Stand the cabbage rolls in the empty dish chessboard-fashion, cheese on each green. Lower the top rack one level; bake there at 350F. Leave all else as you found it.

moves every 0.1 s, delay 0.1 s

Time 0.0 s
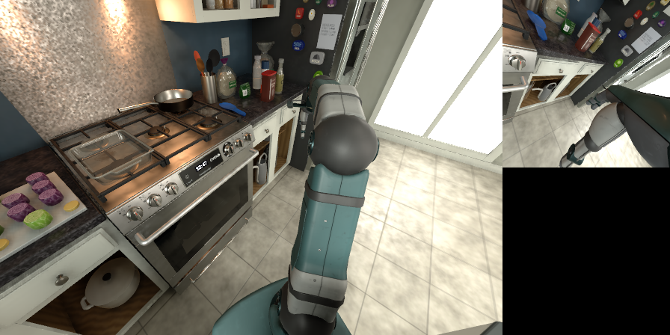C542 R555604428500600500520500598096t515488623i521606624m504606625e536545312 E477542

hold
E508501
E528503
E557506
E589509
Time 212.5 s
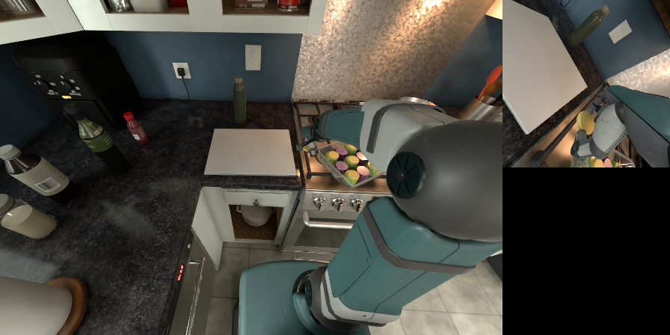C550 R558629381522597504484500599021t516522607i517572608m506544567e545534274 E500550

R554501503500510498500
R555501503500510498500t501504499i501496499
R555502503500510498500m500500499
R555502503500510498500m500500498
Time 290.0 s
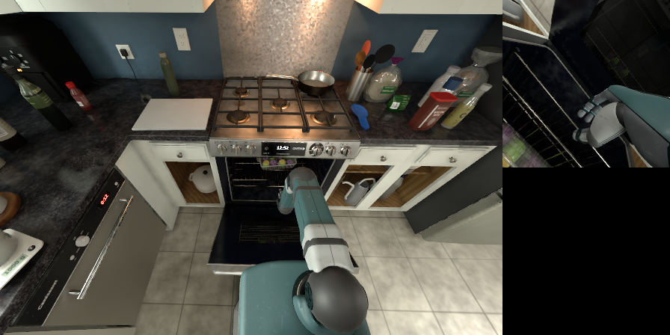C550 R549757409493520598511597481033t515523625i525570627m507572626e545633345 E500550

R526488451501505499500
R525488451501506499500
R525488452501506500500i500501500m500501500
R526488452501507499500
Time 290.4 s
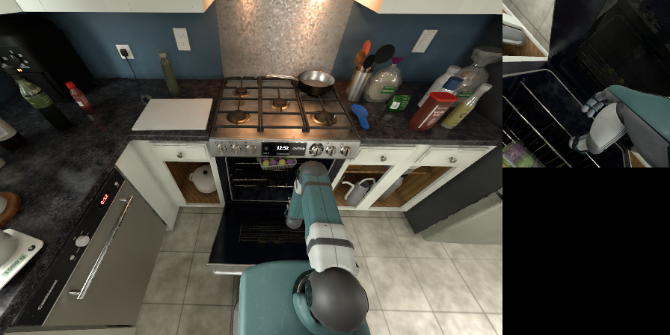C550 R561751385502519598510598481052t514514624i523580625m507580625e554625346 E500550

R526488452501507499500
R525488451501508499500
R525489451501509500500
R525489452501510500500
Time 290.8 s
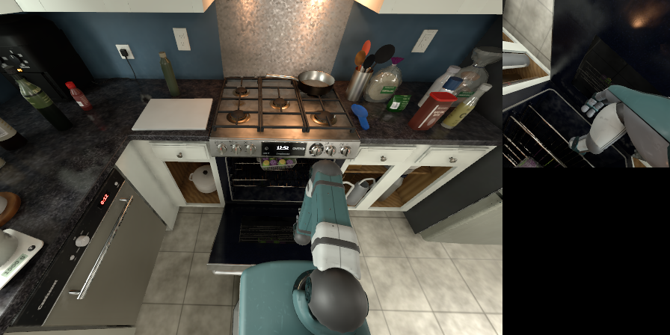C550 R570746367512518598509598480052t515513624i524581625m507580625e562623344 E500550

R525488452501511499500
R525488451501511499500
R525489451500512499500
R524491451500514499500
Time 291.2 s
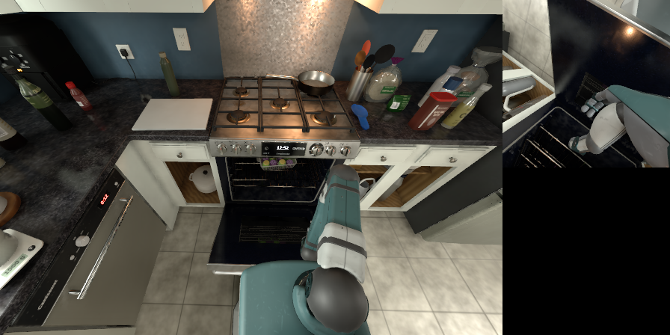C550 R583741343530518594507598479052t515513624i524581625m507580625e578625339 E500550

R523493451500515500500
R521496449500516500500
R519500448499517500500
R518504448499518500500
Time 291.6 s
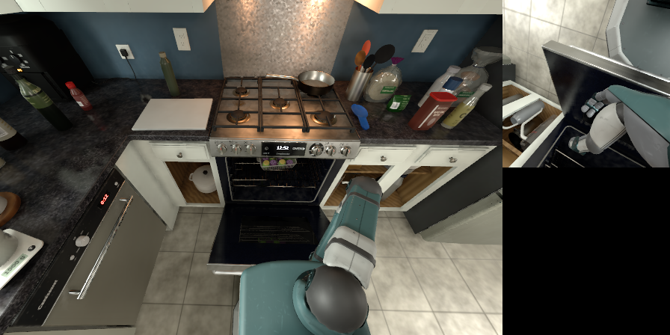C550 R592739321550518584501597478052t515513624i524581625m507580625e595631328 E500550

R517507449499519501500
R515510449498520502500
R512514449497520503500
R507524458496517505500
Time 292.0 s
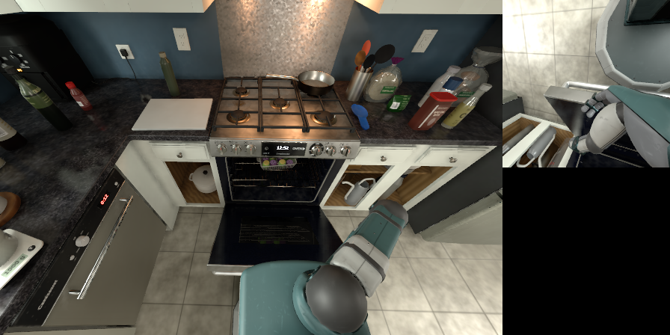C550 R599742302569521569494597476052t515513624i524581625m506580625e607637315 E500550

R501536469495512508500
R493545483493505510500
R489549495493499511500
R494547503494497511500
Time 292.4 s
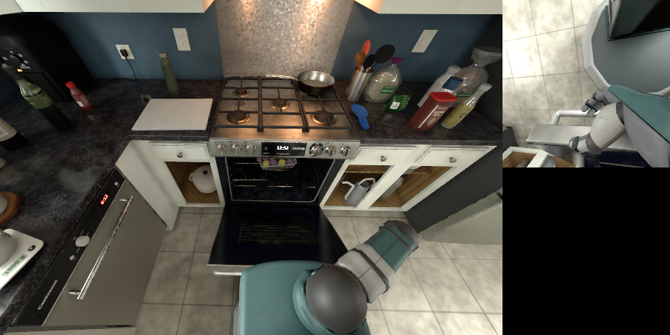C550 R598759290575535557479593470052t515513624i524581625m506580625e613646302 E500550

R501541509495497509500
R511530514496497505500
R523523520498497502500
R531520524498497501500t486511501
